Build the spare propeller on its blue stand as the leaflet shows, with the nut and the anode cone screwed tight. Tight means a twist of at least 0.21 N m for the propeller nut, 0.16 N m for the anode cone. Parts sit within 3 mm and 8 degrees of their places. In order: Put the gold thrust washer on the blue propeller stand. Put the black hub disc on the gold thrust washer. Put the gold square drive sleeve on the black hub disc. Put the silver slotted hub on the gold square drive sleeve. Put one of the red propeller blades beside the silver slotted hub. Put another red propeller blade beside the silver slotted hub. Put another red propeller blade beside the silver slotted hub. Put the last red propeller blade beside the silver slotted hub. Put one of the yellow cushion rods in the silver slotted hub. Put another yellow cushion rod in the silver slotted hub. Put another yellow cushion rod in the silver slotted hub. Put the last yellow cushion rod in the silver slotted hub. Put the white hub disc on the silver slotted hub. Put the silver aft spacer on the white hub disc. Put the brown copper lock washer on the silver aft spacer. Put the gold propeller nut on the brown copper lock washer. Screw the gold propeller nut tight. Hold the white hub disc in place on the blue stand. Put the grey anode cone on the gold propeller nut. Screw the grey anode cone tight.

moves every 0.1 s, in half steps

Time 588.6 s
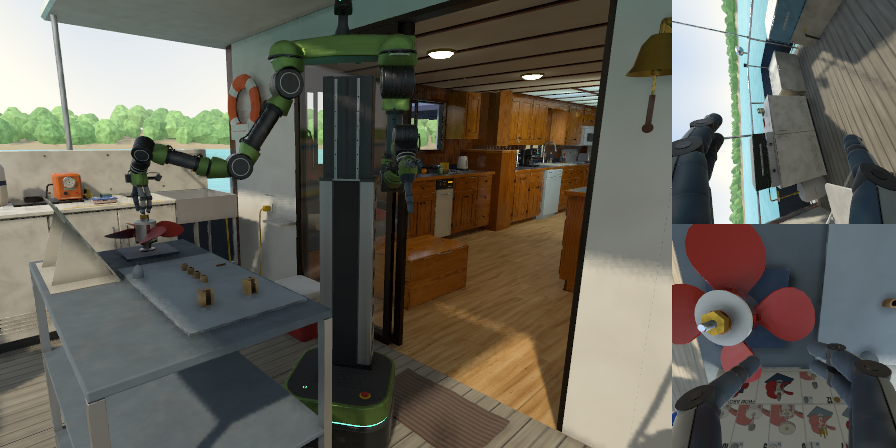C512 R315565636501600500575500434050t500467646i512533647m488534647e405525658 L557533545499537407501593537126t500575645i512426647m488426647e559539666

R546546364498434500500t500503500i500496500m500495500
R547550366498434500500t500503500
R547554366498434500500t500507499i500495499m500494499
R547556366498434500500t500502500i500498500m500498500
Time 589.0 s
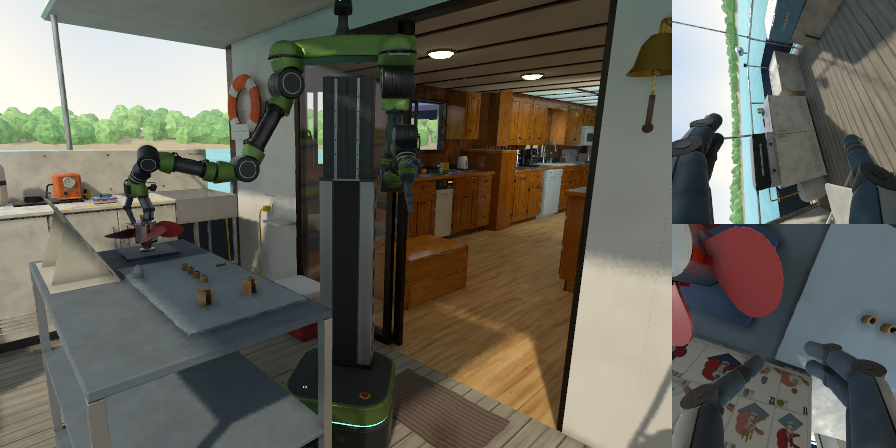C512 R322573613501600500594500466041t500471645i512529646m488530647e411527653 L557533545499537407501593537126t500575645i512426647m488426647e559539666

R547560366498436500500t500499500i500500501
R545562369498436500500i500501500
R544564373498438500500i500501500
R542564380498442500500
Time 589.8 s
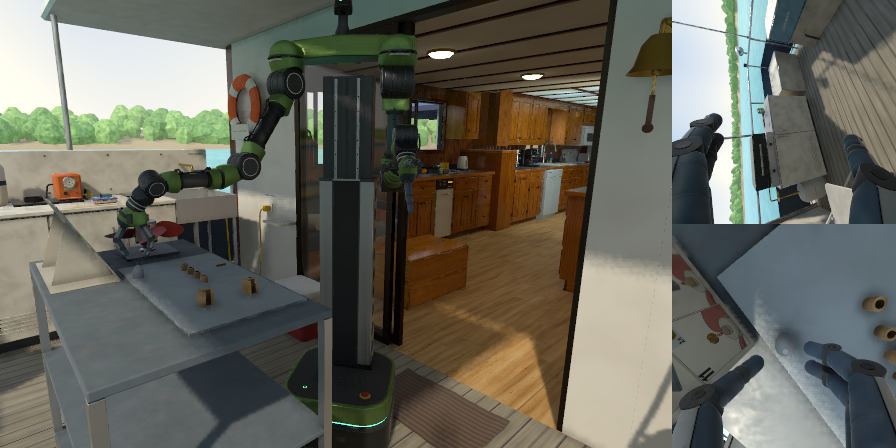C512 R335592578500600500597500523044t500469645i512530647m488530647e414524642 L557533545499537407501593537126t500575645i512426647m488426647e559539666

R507520486498492500500
R503510495
hold
hold
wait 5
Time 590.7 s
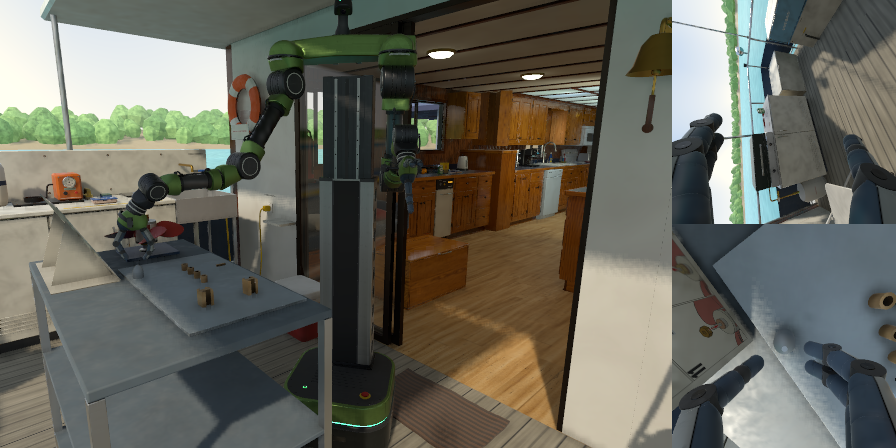C512 R335594577500600500597500525044t500469645i512530647m488530647e413524641 L557533545499537407501593537126t500575645i512426647m488426647e559539666

R500514502
R500528502
R500544502500498500500
R500552502
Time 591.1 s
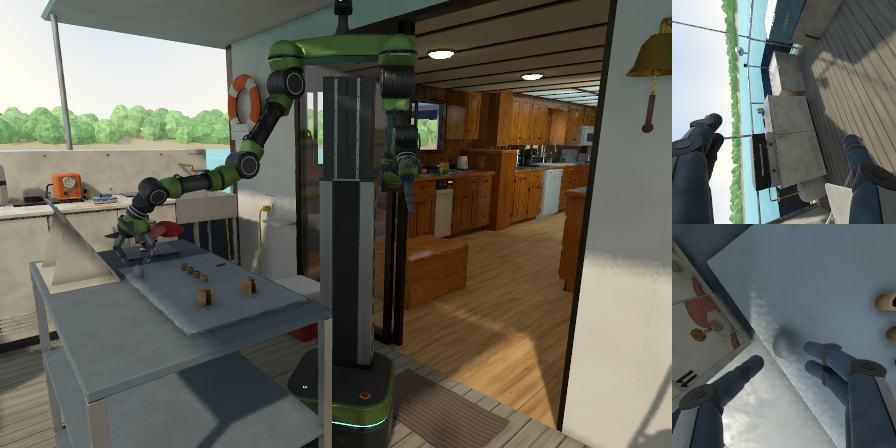C512 R335598577500600500597500526044t500469645i512530647m488530647e413523640 L557533545499537407501593537126t500575645i512426647m488426647e559539666

R500554502
R500550502
R500538502
R500528502
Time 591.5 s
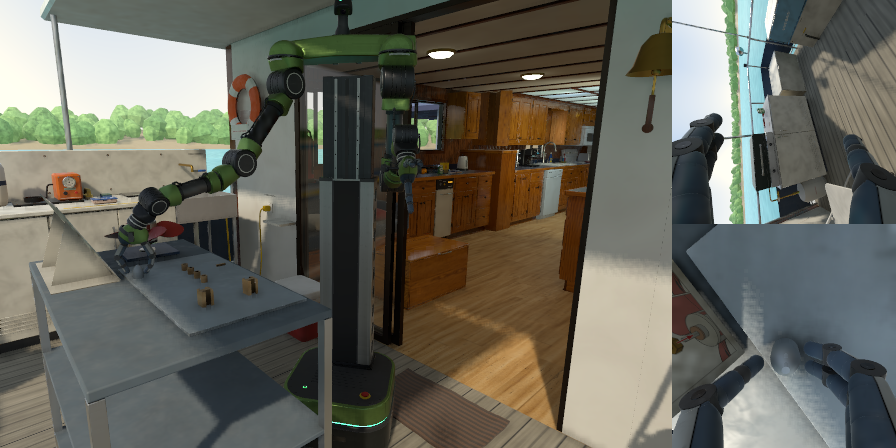C512 R335606577501600500596499526044t500469645i512530647m488530647e410521638 L557533545499537407501593537126t500575645i512426647m488426647e559539666

hold
hold
R502502501
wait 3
Rt500504500i500496500m500495500
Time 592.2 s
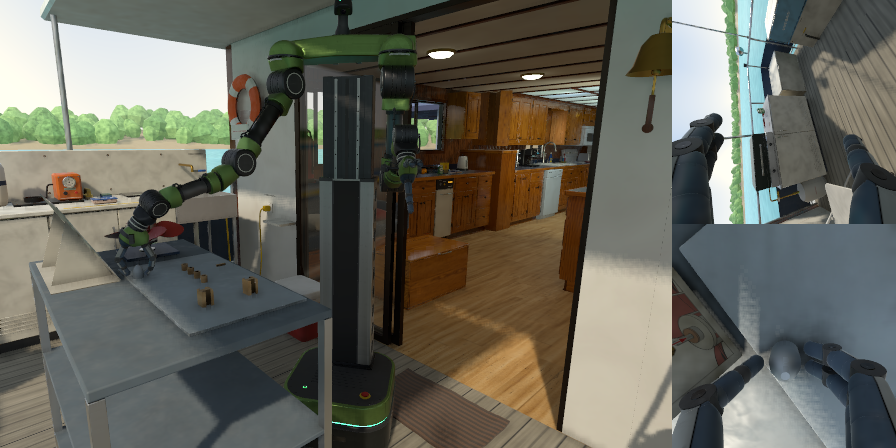C512 R335607577500600500597500526044t500469645i512530647m488530647e410520638 L557533545499537407501593537126t500575645i512426647m488426647e559539666

R500500502t500505500i500495500
Ri500495500m500494500
Rt500505500i500495500m500494500
Rt500505500i500495500m500494500
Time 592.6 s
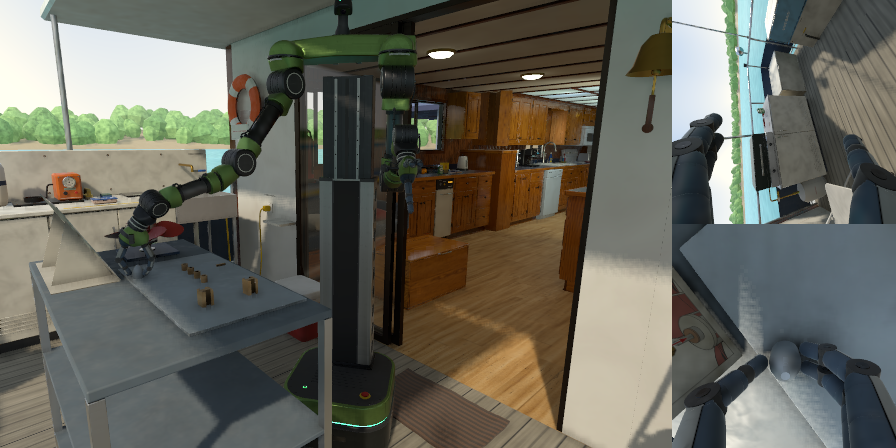C512 R335607577500600500597500526034t500474645i512525647m488525647e410520638 L557533545499537407501593537126t500575645i512426647m488426647e559539666

Rt500505500i500495500m500494500
Rt500505500i500495500m500499500
Rt500499500i500495500
Rt500503499i500498499m500496498
Rt500508497i500495498m500491497
Rt500511497i500494498m500490498
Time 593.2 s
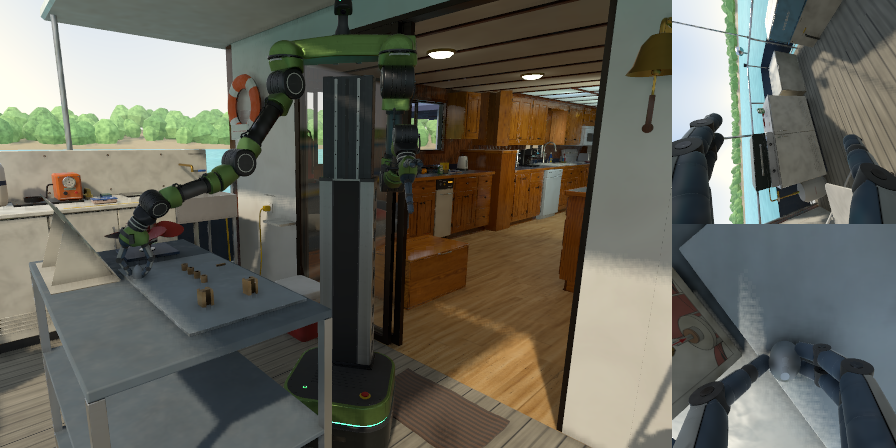C512 R335607577500600500597500526026t500478645i512520646m488521647e410521638 L557533545499537407501593537126t500575645i512426647m488426647e559539666

Rt500510497m500491498
hold
Ri500494498
hold
R500494502
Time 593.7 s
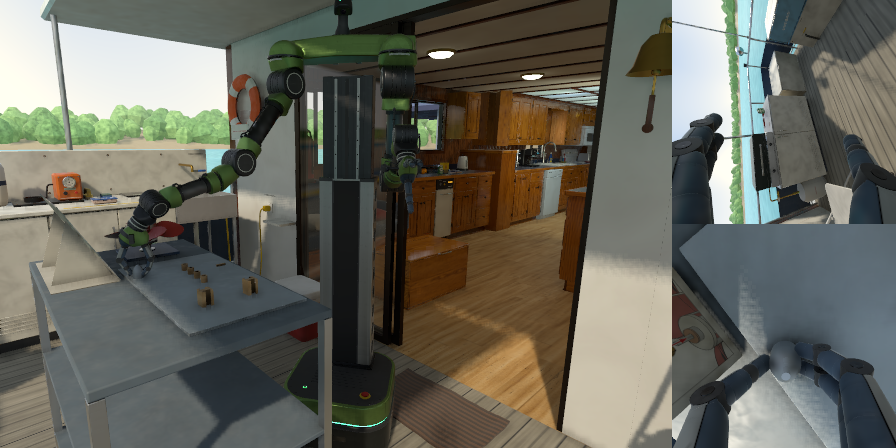C512 R335607577500600500597500526025t500479645i512520646m488521647e410520638 L557533545499537407501593537126t500575645i512426647m488426647e559539666

R500488502
R500472502
R502462501
R502460501
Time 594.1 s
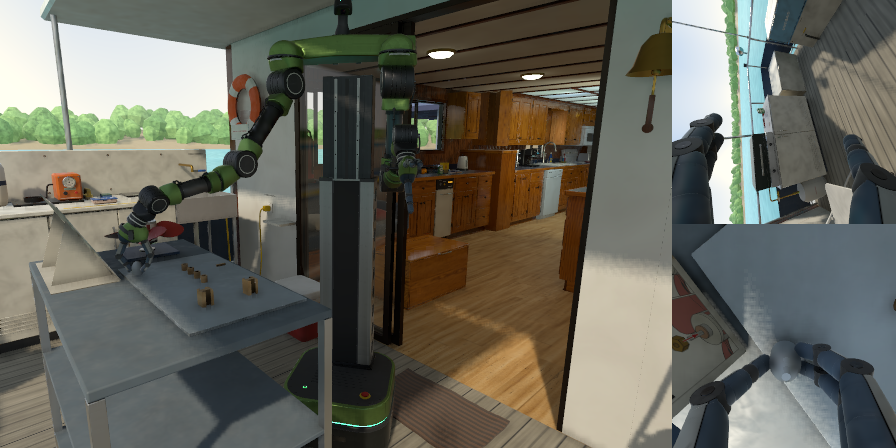C512 R335603577500600500597500526025t500479645i512520646m488521647e411522639 L557533545499537407501593537126t500575645i512426647m488426647e559539666

R502468501t500510497i500493498m500490497
Rt500511496i500492497m500489496
R500490500t500512496i500491497m500488496
R500496502
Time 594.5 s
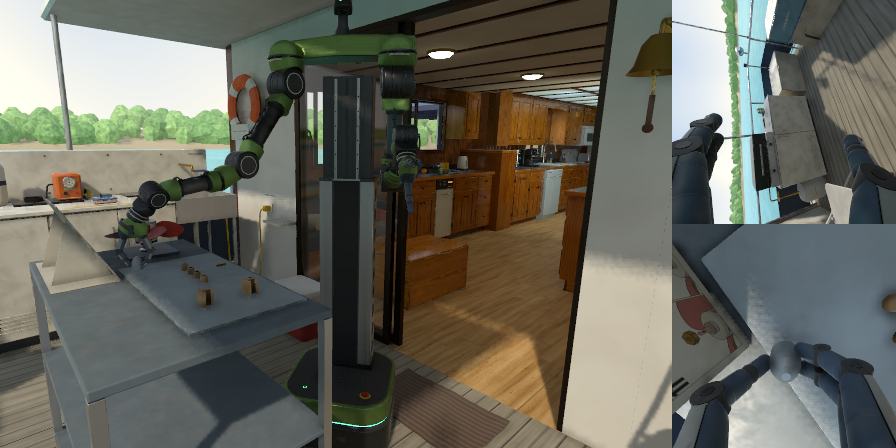C512 R335600577500600500596500526024t500479645i512519646m488521647e412523640 L557533545499537407501593537126t500575645i512426647m488426647e559539666

hold
hold
hold
R499488511500502502500
R495476522500504500500
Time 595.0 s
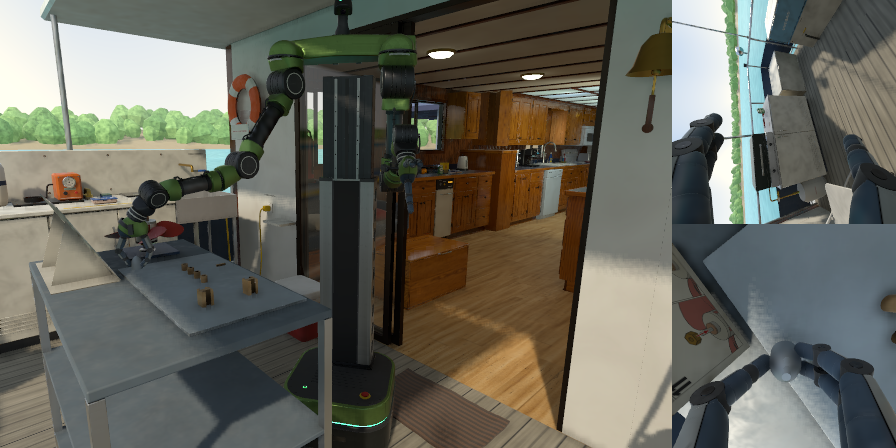C512 R335599578500600500597500526024t500479645i512519646m488521647e412523640 L557533545499537407501593537126t500575645i512426647m488426647e559539666

R484456550500508500500
R475440579498512500500
R465430606498518500500
R463428621500520500500
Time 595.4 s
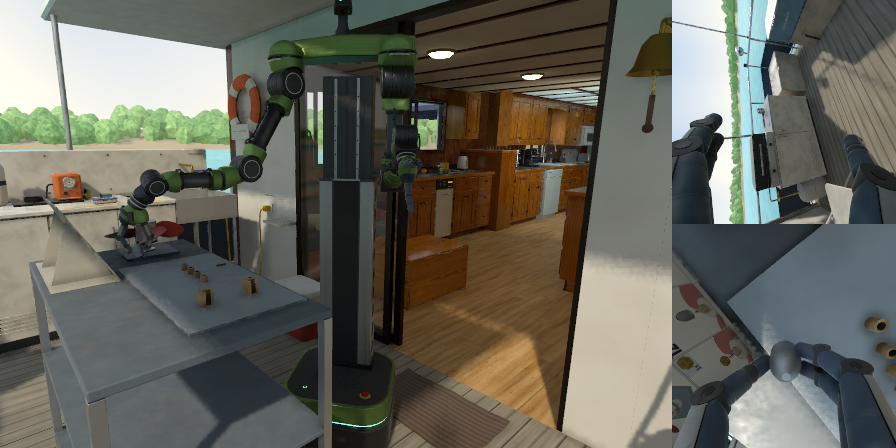C512 R331591588500600499598500520024t500479645i512519646m488521647e414527647 L557533545499537407501593537126t500575645i512426647m488426647e559539666

R459428630500522498500
R457430633500522498500
R456432635500524498500
R456436635501524498500
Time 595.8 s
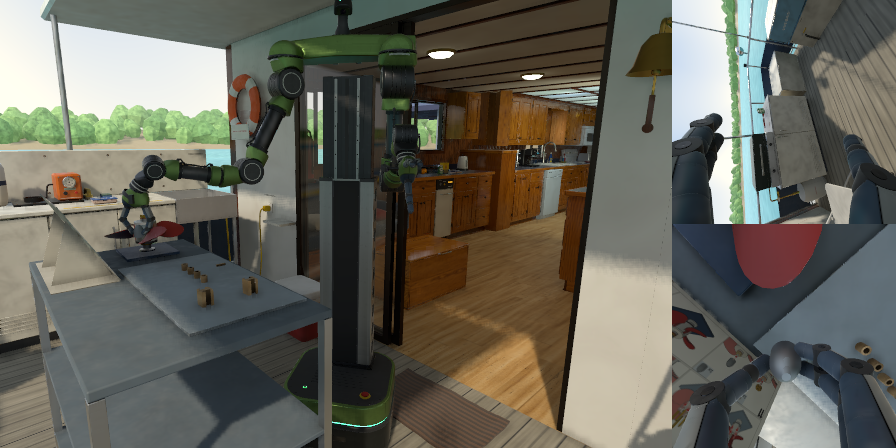C512 R323578611501600499600500506024t500479645i512519646m488521647e415530656 L557533545499537407501593537126t500575645i512426647m488426647e559539666

R456436635502526500500
R456438637500526500500
R456440637500526500500
R457444639500526500500
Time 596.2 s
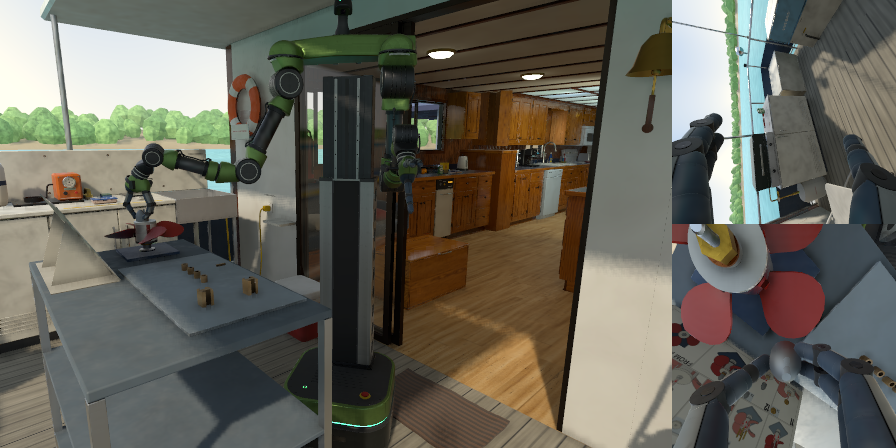C512 R315568634501600498600499491024t500479645i512519646m488521647e412530662 L557533545499537407501593537126t500575645i512426647m488426647e559539666

R456448635500524500500
R457454631500524500500
R463464615500520498500
R470474594500518500500
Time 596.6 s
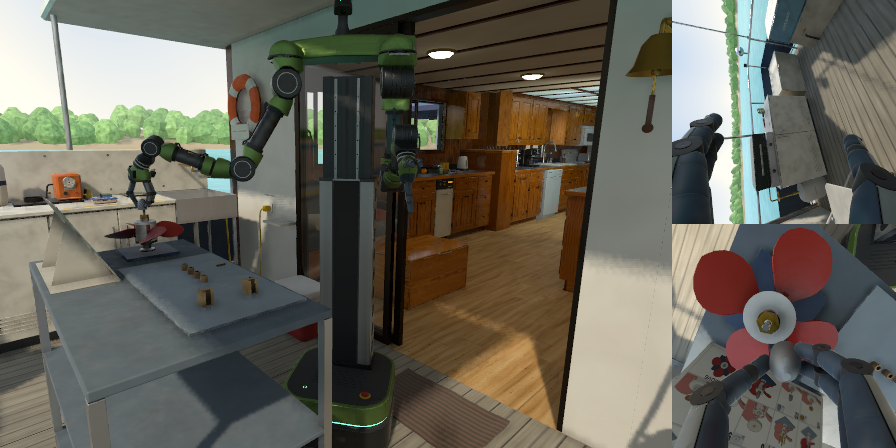C512 R308561654501600497598499478024t500479645i512519646m488521647e407528668 L557533545499537407501593537126t500575645i512426647m488426647e559539666

R480488567502512500500
R489500544502508500500
hold
R499502511
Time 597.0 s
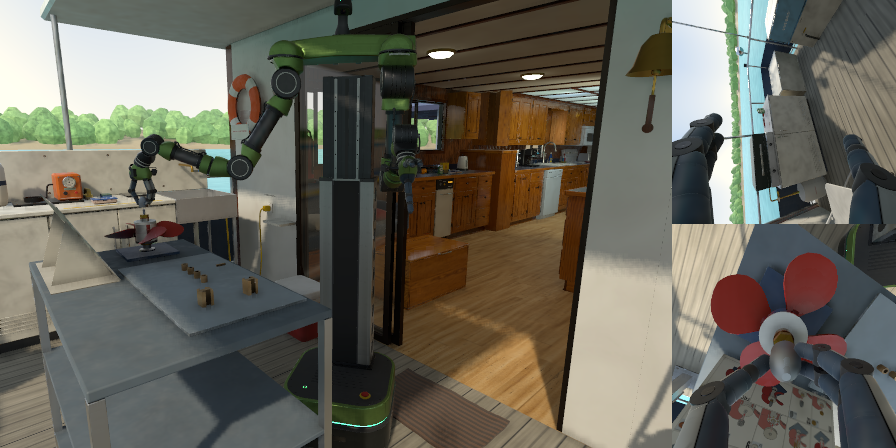C512 R305561661501600498597498474024t500479645i512519646m488521647e404527670 L557533545499537407501593537126t500575645i512426647m488426647e559539666

hold
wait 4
R502500500
R504500499
hold
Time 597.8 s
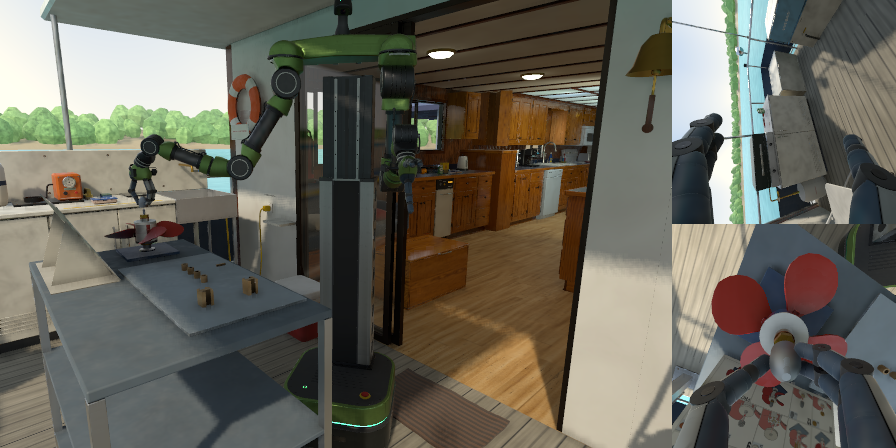C512 R305561661501600498597498474024t500479645i512519646m488521647e404527670 L557533545499537407501593537126t500575645i512426647m488426647e559539666

hold
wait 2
R500502500498500500500
R500506500
R500510500498500499500
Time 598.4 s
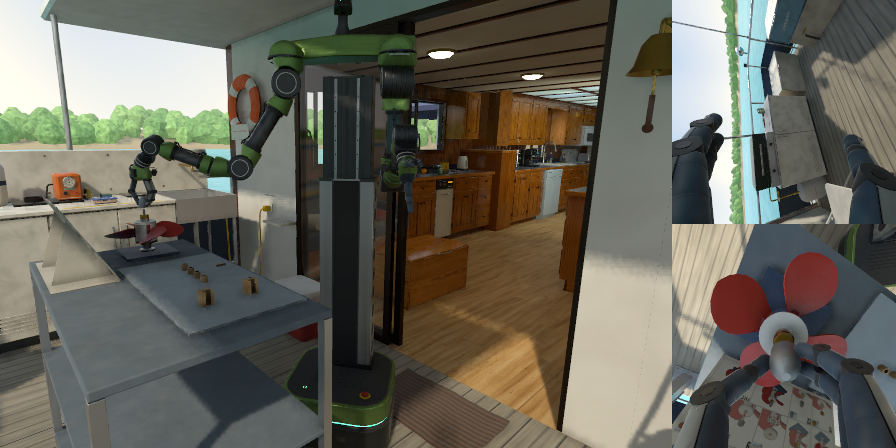C512 R305561661501600498597498474024t500479645i512519646m488521647e404527670 L557533545499537407501593537126t500575645i512426647m488426647e559539666

R502512501
R502510501
R502508501
R502506501
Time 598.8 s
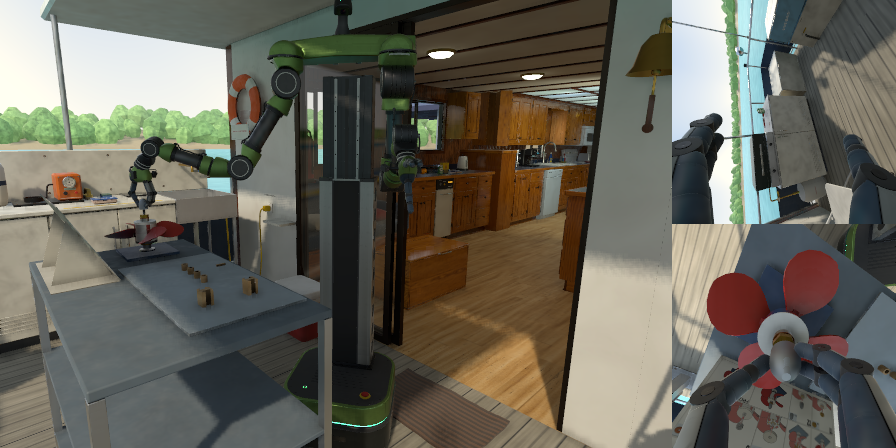C512 R305563661502600497597497474024t500479645i512519646m488521647e404527670 L557533545499537407501593537126t500575645i512426647m488426647e559539666

R502506501
R502506501
R502508500
R500510500
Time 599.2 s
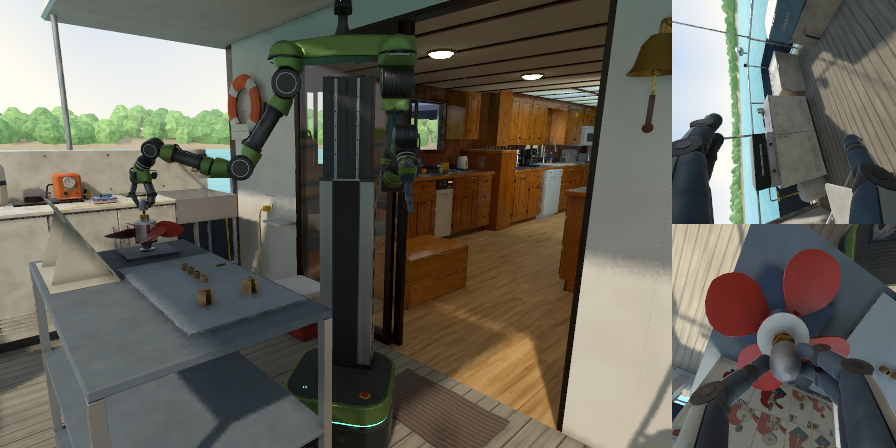C512 R305564661502600497597497474024t500479645i512519646m488521647e405527671 L557533545499537407501593537126t500575645i512426647m488426647e559539666

R502512500
R502512501
R502512501
hold
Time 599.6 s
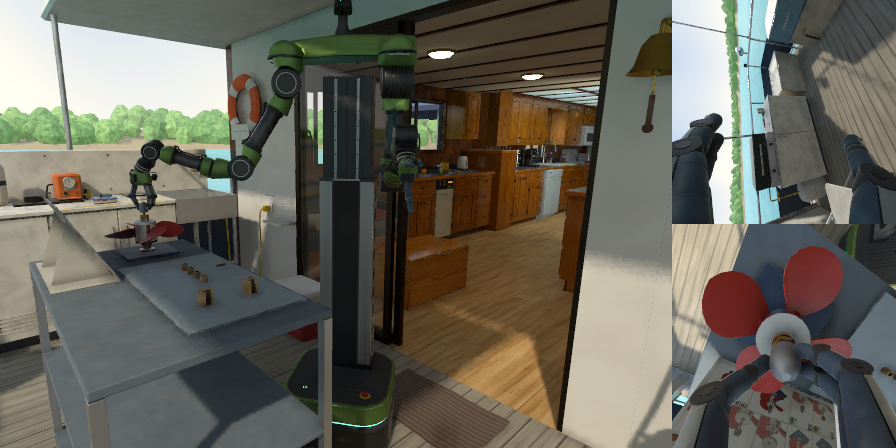C512 R305566661502600497597497474024t500479645i512519646m488521647e405527671 L557533545499537407501593537126t500575645i512426647m488426647e559539666

hold
hold
R502500501500516502500
R502500501500532502500
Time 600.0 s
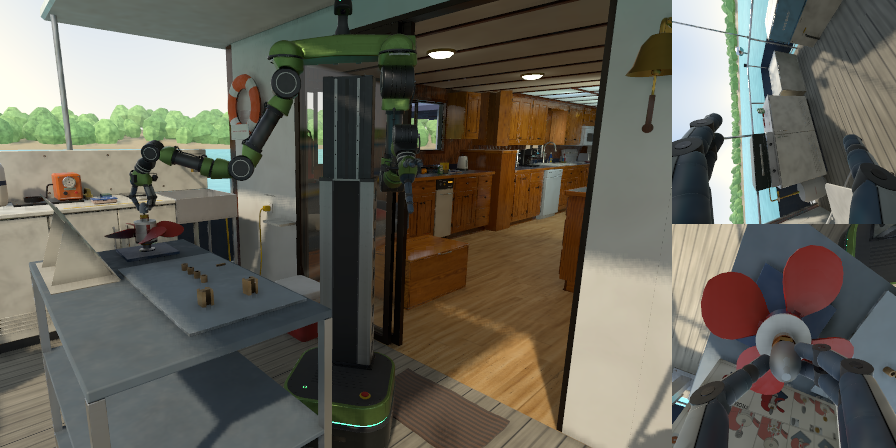C512 R305567661501600497595498470024t500479645i512519646m488521647e405527670 L557533545499537407501593537126t500575645i512426647m488426647e559539666

R502500501500544500500
R502500501500548500500
R502500501500550500500
R502500501500550500500
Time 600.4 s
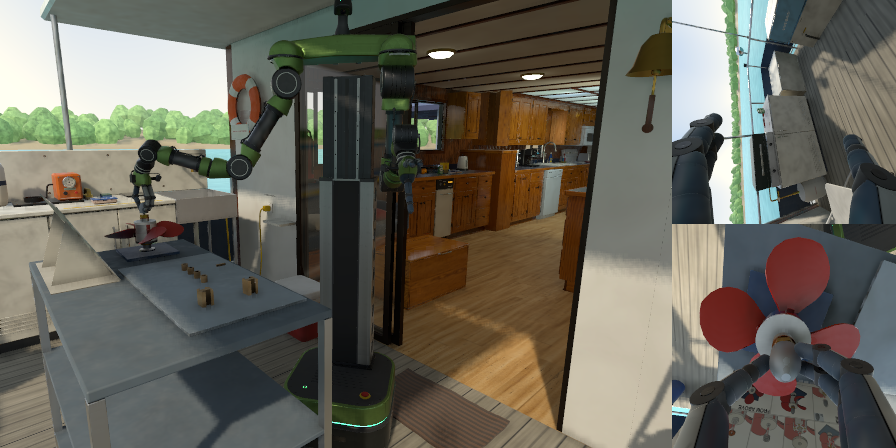C512 R305567661500600497584498446024t500479645i512519646m488521647e404526669 L557533545499537407501593537126t500575645i512426647m488426647e559539666

R502500501500548500500
R502500501500548500500
R502500501500548500500
R502500500500548500500
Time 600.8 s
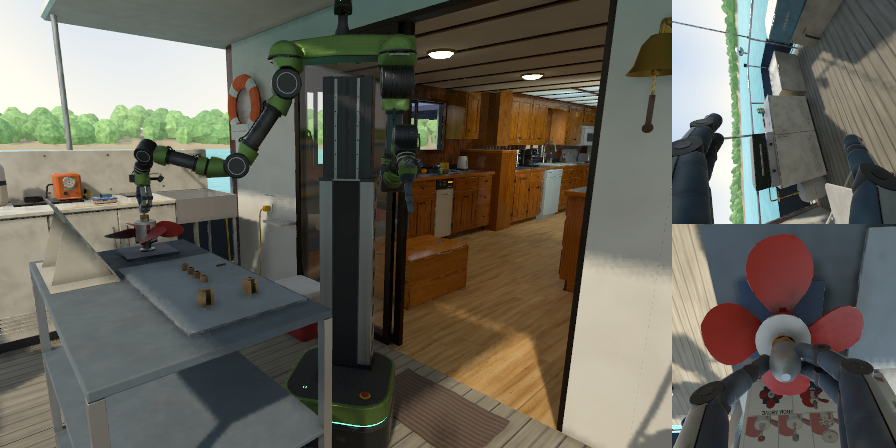C512 R305567661500600496566498425024t500479645i512519646m488521647e401525667 L557533545499537407501593537126t500575645i512426647m488426647e559539666

R502500500500534500500
hold
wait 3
Rt500506498i500496498m500494498
Rt500501500i500499500m500499500
